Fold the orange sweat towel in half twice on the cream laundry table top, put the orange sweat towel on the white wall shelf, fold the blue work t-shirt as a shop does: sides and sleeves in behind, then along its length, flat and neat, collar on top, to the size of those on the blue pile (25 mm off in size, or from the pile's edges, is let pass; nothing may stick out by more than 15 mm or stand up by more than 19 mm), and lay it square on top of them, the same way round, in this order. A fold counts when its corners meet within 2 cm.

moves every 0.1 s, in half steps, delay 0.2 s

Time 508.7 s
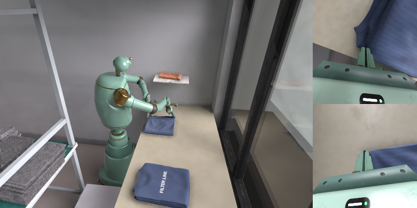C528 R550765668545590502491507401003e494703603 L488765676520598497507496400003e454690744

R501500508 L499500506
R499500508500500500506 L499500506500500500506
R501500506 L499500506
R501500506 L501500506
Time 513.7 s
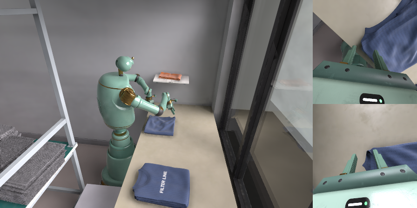C528 R550753673545589503492507401048e509707602 L488753681514598489550483415051e445685750

R497498480500504500500 L498498488500504500500 B503499510
R498498486 L499498492 B502499507
hold
R500500498
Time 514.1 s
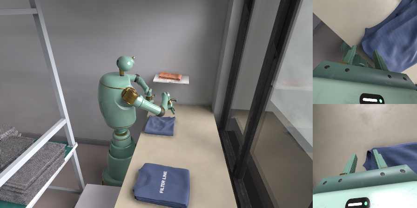C528 R550753674545589503491508401048e511709601 L488753682513598489550484415051e444685749

hold
hold
R500502498498502502500 L500502498500498500500
R499504496495504507503 L501506494500496502500
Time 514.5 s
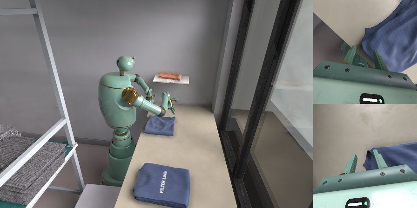C528 R550753674545589503492507401048e511709601 L488753682513598489550483415051e444685749

R497508496491508509500 L501512490501494504500
R497514496490512512500 L500516488499490504500
R497518496488514516500 L500520488499488504500
R497520494486514518500 L500522488499488504503
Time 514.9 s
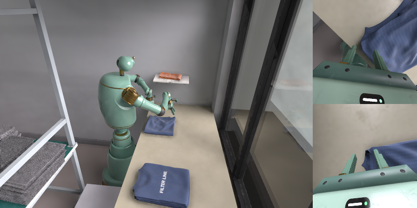C528 R550756673539592495486501401051e510708605 L488756680512599489555484418051e446687747

R495522495484514518500 L501524492499486504500
R495524495486514516500 L499526494499488504500
R495526497491510509500 L497530496500492502500
R498526498 L500530498
